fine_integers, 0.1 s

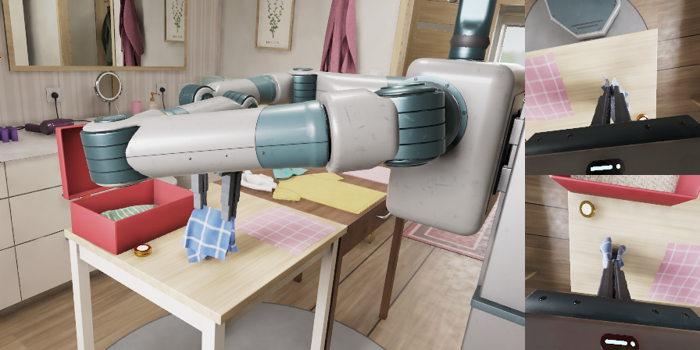R 569 155 147, -6 0 -100, 0 -100 0, 2. L 477 152 144, 6 0 -100, 1 100 0, 8. Base. Camera -111 859 534, 55 -78 -30, -80 -59 7
56885,15492,14721,31399,10,-927,176,47664,15208,14369,173,30844,-59,845,0,0,0

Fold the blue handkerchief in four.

57079,15532,15245,31395,21,-926,0,47796,15222,14897,38,30836,-71,447,-17,12,-1
